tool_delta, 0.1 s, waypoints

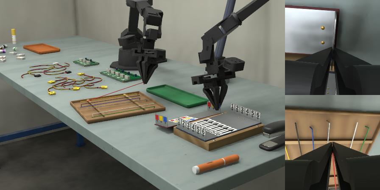R 0 347 1309, -16 96 -24, 54 -12 -83, 1. L 220 394 1158, 13 96 -24, 82 3 57, 1. Camera 427, -1 29 96, 100 2 0

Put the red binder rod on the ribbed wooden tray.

R503513514503498513499 L503500512499500500499
